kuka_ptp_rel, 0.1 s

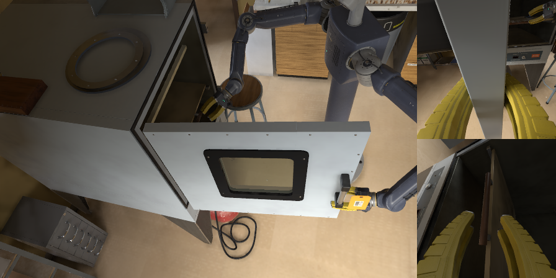R joints 97 11 -127 83 14 -46 -114, 834 37 1037, 86 38 -33, 44 -23 87, 47. L joints 69 108 -118 95 -128 -56 -130, 359 673 989, 90 -39 -22, -39 -92 1, 41. Camera 753 1187 2451, 6 -57 -82, -96 19 -20

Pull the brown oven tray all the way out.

R: PTP_REL {A1 -0.77, A2 -0.70, A3 -0.07, A4 -2.57, A5 -0.91, A6 1.83, A7 -0.18}
R: GRIP(45.5)
L: PTP_REL {A1 -0.80, A2 -1.36, A3 1.06, A4 -3.83, A5 -0.12, A6 -1.01, A7 2.94}
L: GRIP(34.5)
